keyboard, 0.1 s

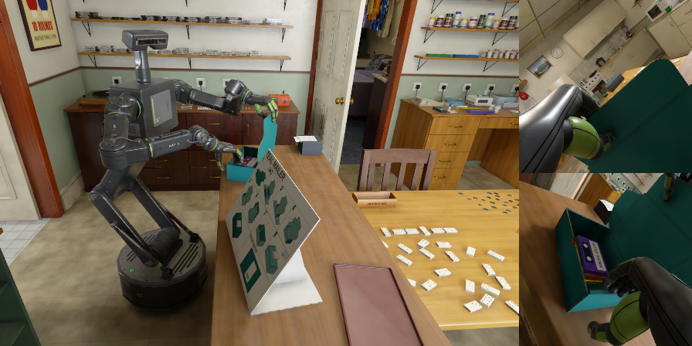R -110 575 1228, 19 97 13, 76 -23 61, 52, tips 15 13 124, 21 80 125, 4 80 125, -12 81 122, -27 83 109. L 66 406 1347, 50 85 -15, -77 52 37, 0, tips 16 -39 123, 20 -54 124, 4 -52 124, -13 -52 122, -28 -56 109. Base. Camera 1538, 1 44 90, 100 -3 0

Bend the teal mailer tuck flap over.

L> little 0 1 -1
